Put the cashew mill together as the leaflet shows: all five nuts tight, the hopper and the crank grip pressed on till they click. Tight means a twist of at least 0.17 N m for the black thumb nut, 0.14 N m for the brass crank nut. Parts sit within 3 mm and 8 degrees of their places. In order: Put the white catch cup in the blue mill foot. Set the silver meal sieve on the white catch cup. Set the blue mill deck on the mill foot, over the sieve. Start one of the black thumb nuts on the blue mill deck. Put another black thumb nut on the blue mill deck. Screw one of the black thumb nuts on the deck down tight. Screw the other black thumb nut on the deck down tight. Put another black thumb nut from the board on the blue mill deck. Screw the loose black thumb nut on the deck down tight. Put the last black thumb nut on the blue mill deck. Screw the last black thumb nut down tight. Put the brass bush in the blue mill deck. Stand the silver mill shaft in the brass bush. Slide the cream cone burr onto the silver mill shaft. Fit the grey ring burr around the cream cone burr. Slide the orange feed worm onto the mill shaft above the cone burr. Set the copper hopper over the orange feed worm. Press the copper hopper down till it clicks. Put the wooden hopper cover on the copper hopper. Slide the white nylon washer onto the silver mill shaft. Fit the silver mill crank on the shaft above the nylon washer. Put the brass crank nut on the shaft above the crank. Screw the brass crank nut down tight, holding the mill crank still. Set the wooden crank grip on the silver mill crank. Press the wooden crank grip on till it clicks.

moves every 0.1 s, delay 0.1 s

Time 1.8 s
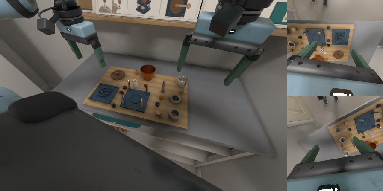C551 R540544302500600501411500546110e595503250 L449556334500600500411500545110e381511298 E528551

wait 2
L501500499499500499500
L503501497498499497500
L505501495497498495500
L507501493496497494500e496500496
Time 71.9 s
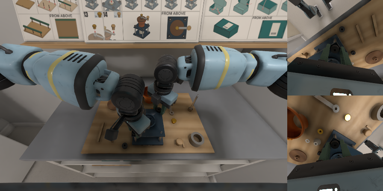C546 R518596318500600500584500446032e591531295 L491597290499600500416500554032e417523293 E500546

R500501500500444500500e502503500 L500500500500443499500
R500500500500443501500 L500499500500443500500
R500499500500443500500 L500500500499444500500
R501500500500447500500e501502500 L500500500499448500500e502492498
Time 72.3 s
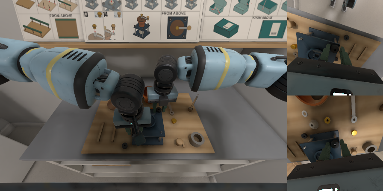C546 R518596318500600500596500528032e591533295 L491597290500600500404500472032e417520292 E500546

R500500500500467500500 L500500500500467500500
R500500500500489500500 L500500500500488500500
L500500500
hold
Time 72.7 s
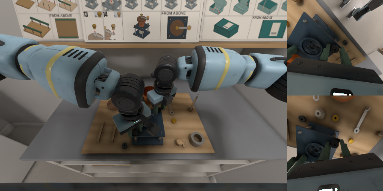C546 R518596317500600500584500555032e591533295 L491597290500600499417499444032e418518292 E500546

R500500500500504500468 L500500500500504500468
R500500500500523500500 L500500500500524500500
R500500500500545500500e501496499 L500500499500545500500
R501500501501556500500 L500500499501555500500
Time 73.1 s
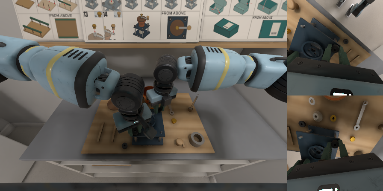C546 R518596317500600500597500524023e591533295 L492597290500600500403500476023e418520292 E500546

R501500501501557500500 L500500499500557500500e499505501
R501500501500557500500 L500500499500557500500
R501500501500557500500e499496500 L499500499500557500500
R501500500500557500500 L499500499500557500500e497506501
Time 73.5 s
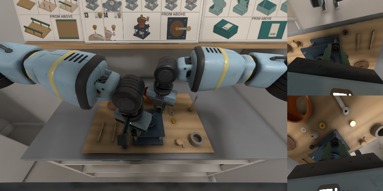C546 R518597318500600500588500452022e591532295 L492598291500600500413500549023e417523293 E500546

R501500500500558500500 L499500499500557500500
R502500500500558499500e500494499 L499500500500557501500
R502500500500558499500 L499500500500557501500
R502500500500557499500e499494499 L499500500501557500500e499506501
